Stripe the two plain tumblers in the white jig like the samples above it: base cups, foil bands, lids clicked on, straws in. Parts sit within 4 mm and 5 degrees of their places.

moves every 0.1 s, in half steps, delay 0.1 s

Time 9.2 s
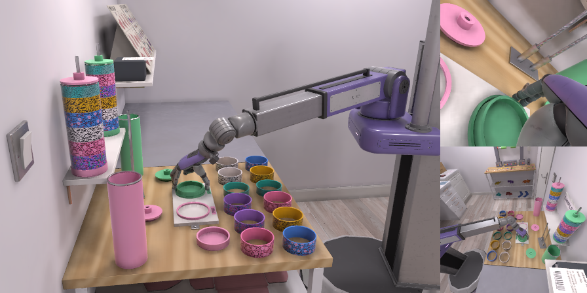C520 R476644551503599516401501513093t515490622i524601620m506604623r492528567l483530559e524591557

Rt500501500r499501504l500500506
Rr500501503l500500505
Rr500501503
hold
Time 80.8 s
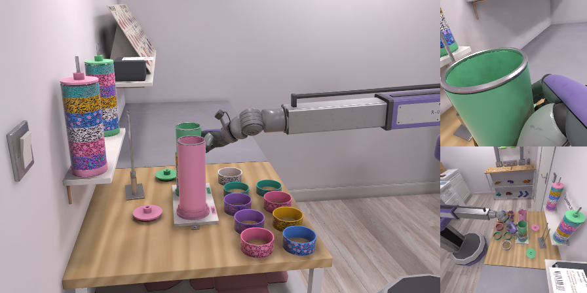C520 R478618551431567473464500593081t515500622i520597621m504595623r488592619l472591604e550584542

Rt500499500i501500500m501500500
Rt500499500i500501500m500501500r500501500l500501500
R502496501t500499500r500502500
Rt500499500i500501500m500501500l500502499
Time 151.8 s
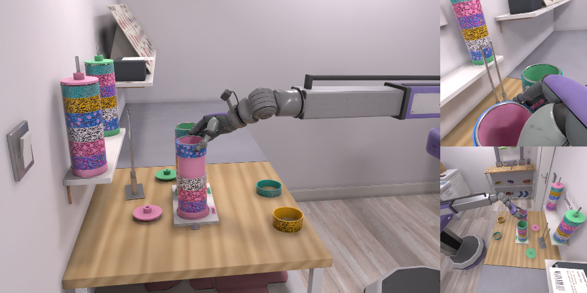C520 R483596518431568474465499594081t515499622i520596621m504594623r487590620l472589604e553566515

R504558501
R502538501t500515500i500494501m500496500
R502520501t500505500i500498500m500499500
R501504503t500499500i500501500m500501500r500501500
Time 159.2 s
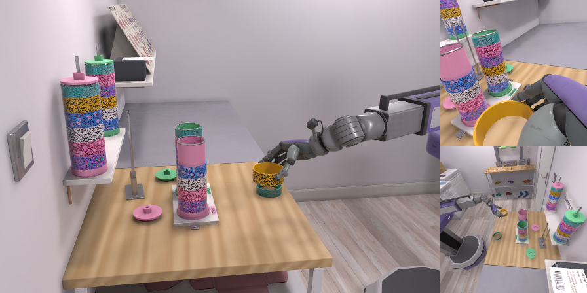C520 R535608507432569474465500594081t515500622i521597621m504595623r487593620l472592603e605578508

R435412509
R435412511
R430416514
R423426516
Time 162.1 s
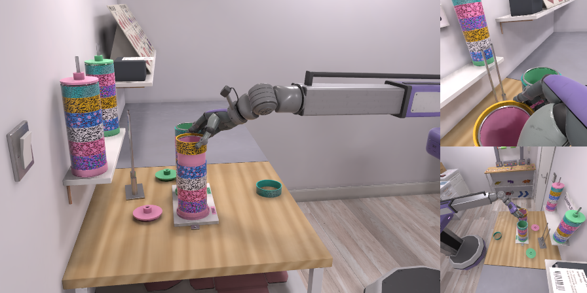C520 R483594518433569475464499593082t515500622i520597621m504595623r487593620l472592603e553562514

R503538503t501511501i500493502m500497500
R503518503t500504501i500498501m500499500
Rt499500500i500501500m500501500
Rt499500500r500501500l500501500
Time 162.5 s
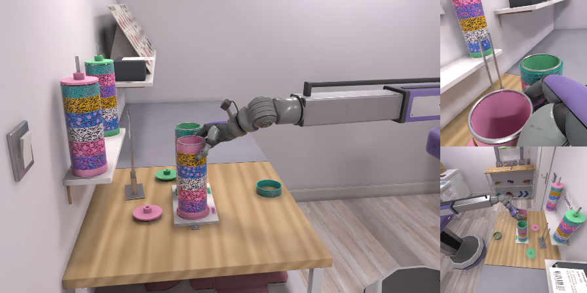C520 R483601518433569475464499593083t516499622i520598621m504595623r487593620l472592603e553569514

Rt500499500i500501500m500501500r500502500
Ri500501500m500502500l500502499
Rt500497500i500503499m500503500r500504500l500503499
Rt500496500i500504499m500504500r500504500l500504498
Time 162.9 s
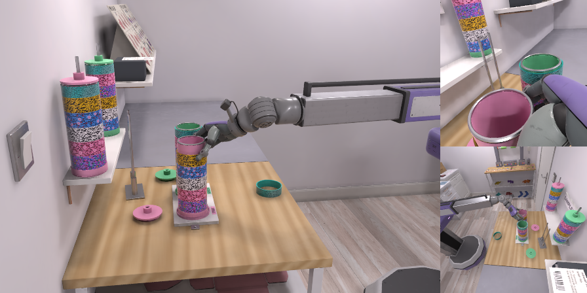C520 R483601518433569475464499593086t515497622i520599620m504597623r487595620l472593603e553569514

Rt500496500i500503499r500505500
Ri501500500m500503500r500505500l500505498
hold
hold
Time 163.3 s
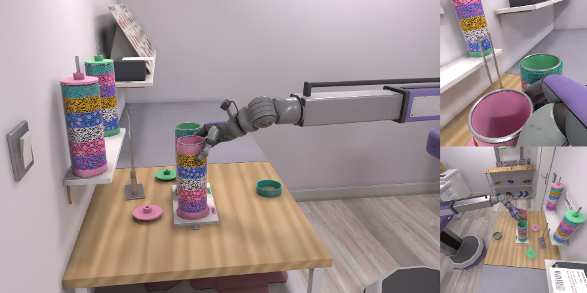C520 R483601518433569475464499593093t515493622i521602619m504601623r487601620l472598600e553569514

hold
R518494508
R540494518
R563500532501498498500
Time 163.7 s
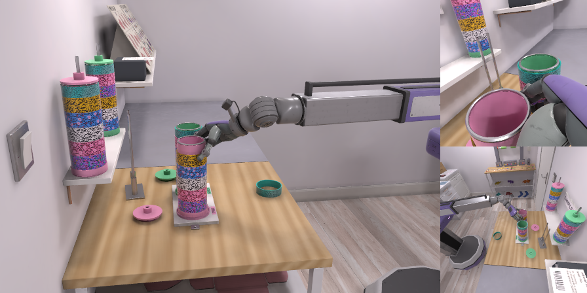C520 R485601519433569475464499593093t515493622i521601620m504602623r487602620l471600599e554569515

R578510544501496496500
R585526553505496493500
R585536559505494491500
R581542560505494491500
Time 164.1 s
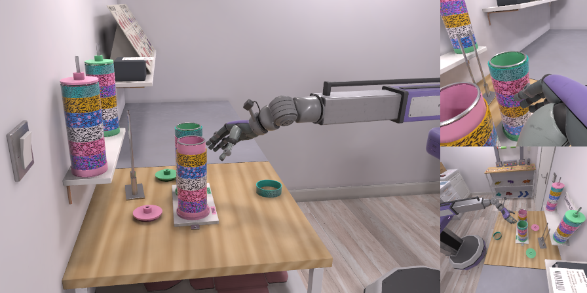C520 R501604527435572475462498592093t515493622i521601620m504602623r487602620l471600599e568571523

R581542560505494491500
R583544560505494491500
R583544560505492491500
R581542560505492491500
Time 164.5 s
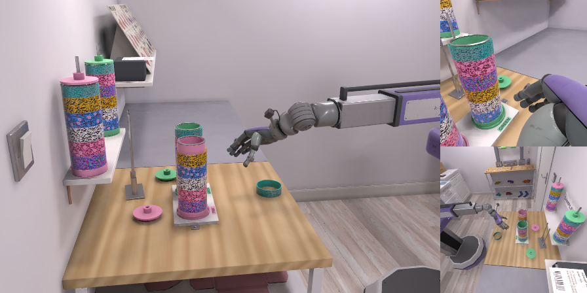C520 R518614539441576474457498590093t515493622i521601620m504602623r487602620l471600599e584577534

R582544562505494491500
R583544560505494491500
R583544560505494491500
R580542557505494491500
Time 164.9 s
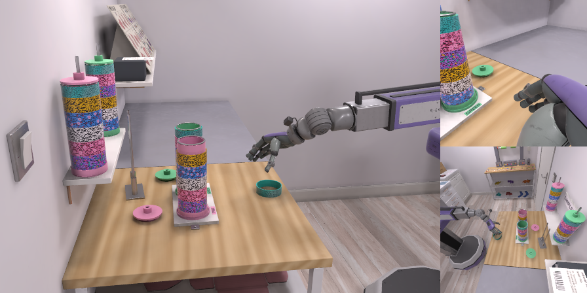C520 R534623552447581474452497588093t515493622i521601620m504602623r487602620l471600599e599583546

R574538555505494491500
R561532544505494493500
R544522532504496495500
R524512517
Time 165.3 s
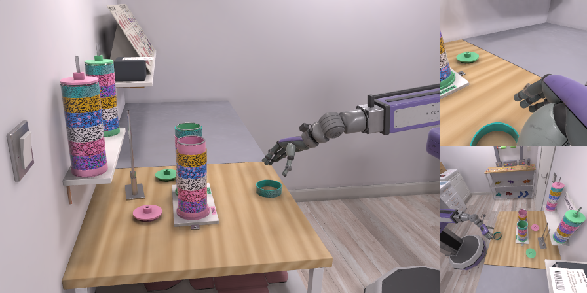C520 R548631561452584474449496586093t515493622i521601620m504602623r487602620l471600599e613588556

hold
hold
hold
hold
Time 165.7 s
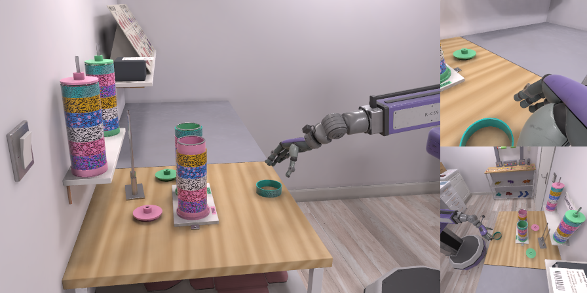C520 R550632563453584475448496586093t515493622i521601620m504602623r487602620l471600599e616589557

hold
hold
R499500502
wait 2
R502498501
hold
R493502495
R476510483
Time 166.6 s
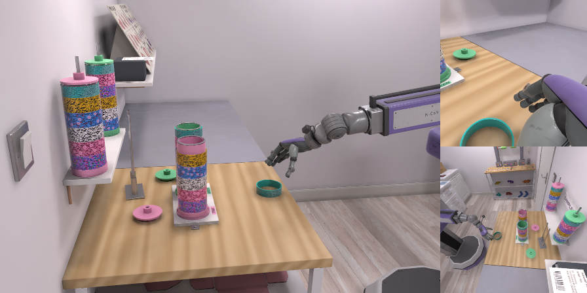C520 R550632563453584475448496586093t515493622i521601620m504602623r487602620l471600599e615589557

R469528479501502498500
R474552483
R484564490
R493558495
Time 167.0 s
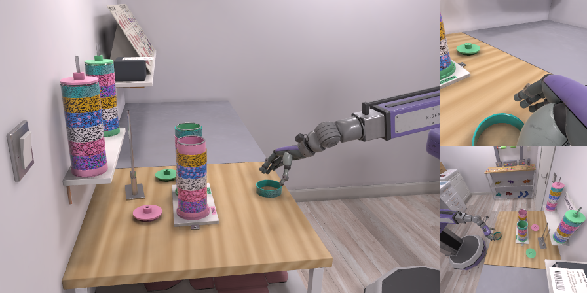C520 R545638559453585476449496586093t515493622i521601620m504602623r487602620l471600599e610594554

R498538499
R502518501
hold
hold
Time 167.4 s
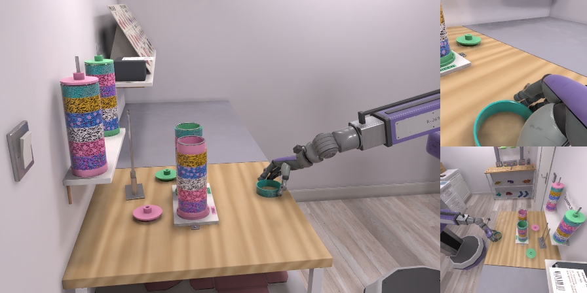C520 R544647558453585476449496586093t515493622i521601620m504602623r487602620l471600599e608601553

Rt500503500i500499501m500498500r500498500l500498501
Rt500504499i500496501m500497499r500496500l500497502
Rt500504500i500493502
Rt500505500i500497501m500496500r500497499
Rt500505500m500494500r500497499l501497501
Rt500505501i500501500m500498501r500496500
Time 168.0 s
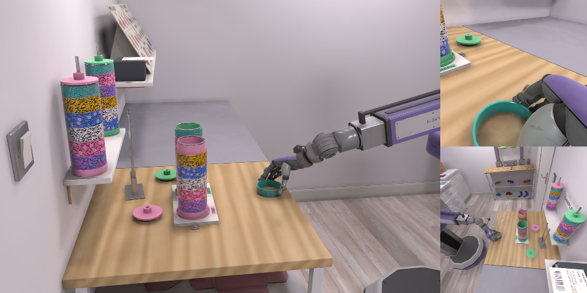C520 R544647558453585476449496586087t515497622i521597621m504599623r487599620l471597601e608601553

Rt500509501i500496501m500498500
Rt500515501i499493502m500497501
Rm500496500
Rt500514500i499491502m500494500r500498500l500498501
hold
Rt500514500
hold
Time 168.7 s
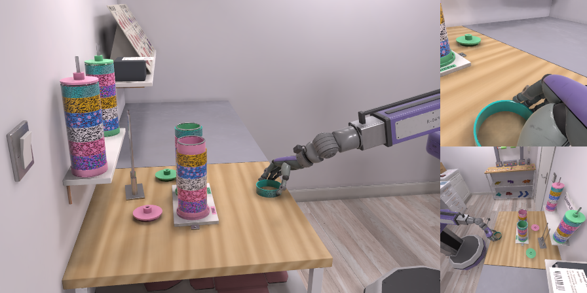C520 R544647558453585476449496586082t515500622i521597621m504596623r487593620l472592603e608601553

R501496503
R501478503
R500458500
R495432496
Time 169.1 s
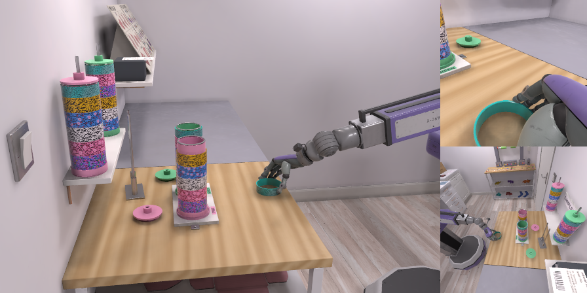C520 R544644559453585476449496586082t515500622i521597621m504596623r487593620l472592603e608600553

R488418492
R473410480
R458410469
R448412461
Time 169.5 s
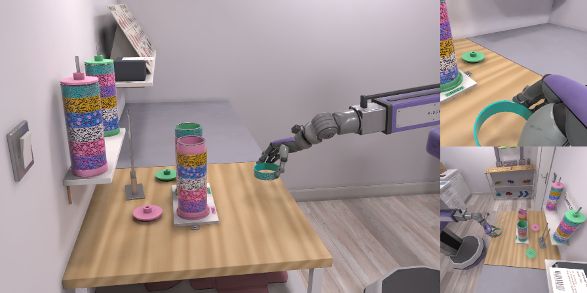C520 R541630557453585476449496586082t515500622i521597621m504596623r487593620l472592603e606588551

R444414459499498502500
R442414459t502515500
R440414458
R440414458500498500500
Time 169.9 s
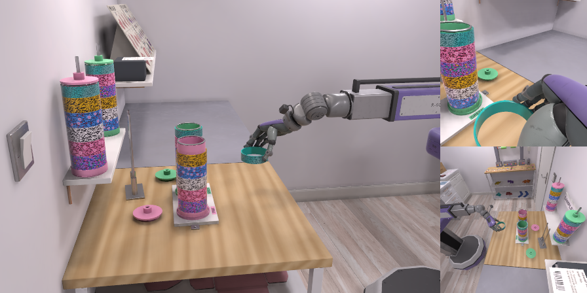C520 R530613548453585476449496586081t515500622i521597621m504596623r487593620l472592603e595573544

R442414459
R444414459
R442416459499498502500
R437422457499496502500
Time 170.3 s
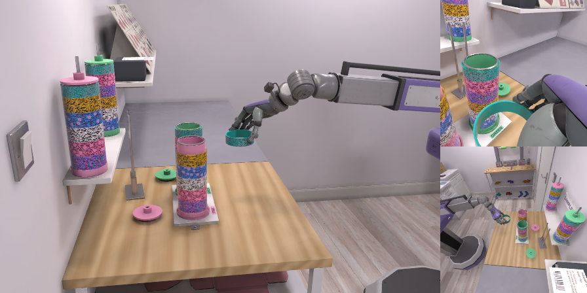C520 R516593538454585475448496585081t516500622i521597621m504596623r487593620l472592603e582558536

R429430454499492502500
R420446451499488502500
R414462449499486502500t500515500
R410484450499482502500
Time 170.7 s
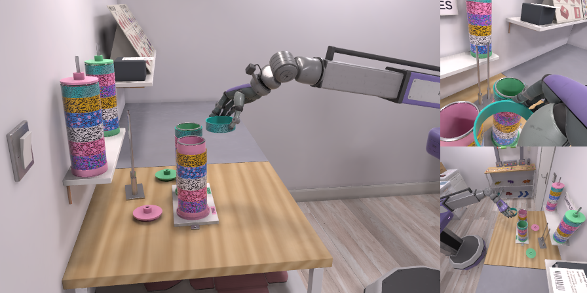C520 R503581529455585473444496583081t516500622i521597621m504596623r487593620l472592603e568546529

R412500455499480502500
R431510466499482502500
R451510477499486502500
R478506490499492502500
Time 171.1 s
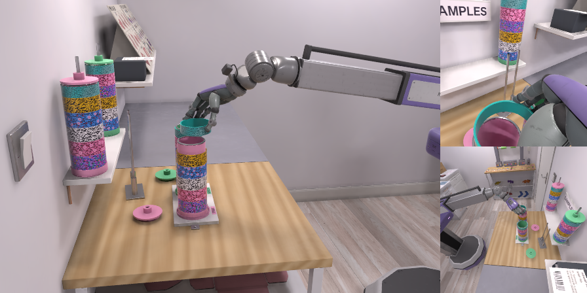C520 R485581519459585467433496574081t515500622i521597621m504596623r487593620l472592603e551545524

hold
R501498503
R501498503499500502500
hold
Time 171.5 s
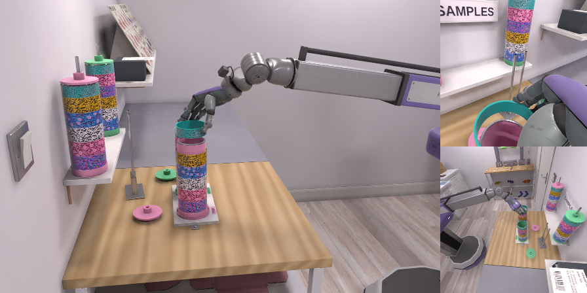C520 R483581518459585466431496573081t515500622i521597621m504596623r487593620l472592603e548546524

hold
R502508505
R502520505497500501500
R501526504
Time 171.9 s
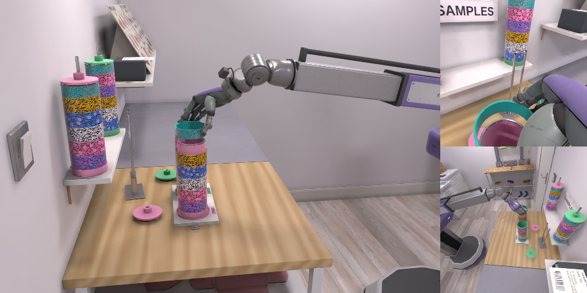C520 R483583518459584466431496573081t515500622i521597621m504596623r487593620l472592603e549547524

R501526503
R501526503
R503526503
R501528503
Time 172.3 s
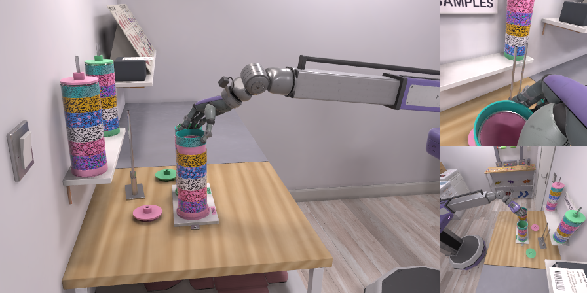C520 R482589518458584465431496573081t515500622i521597621m504596623r487593620l472592603e549552525

R501528503t499511500i500494501m500497500
R501518503t500504500i500498500m500499500
Rt501500500i500501500m500501500
Rt501499500r500501500l500501500
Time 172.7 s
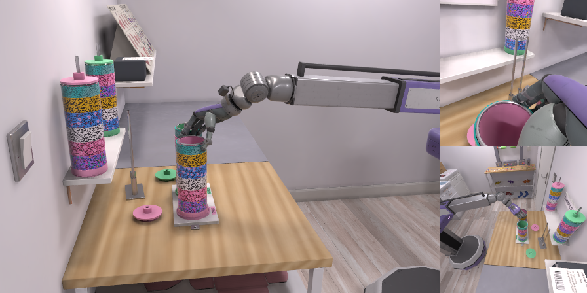C520 R482594518458584465431496573082t515500622i521598621m504596623r487593620l472592603e549557525

Rt500499500i500501500m500501500r500502500
Rt500499500m500501500l500502499
Rt500497500i500503499m500503500r500504500l500502499
Rt500494500i500504499m500505500r500507500l500504498
Ri500503499r500508500l500504498
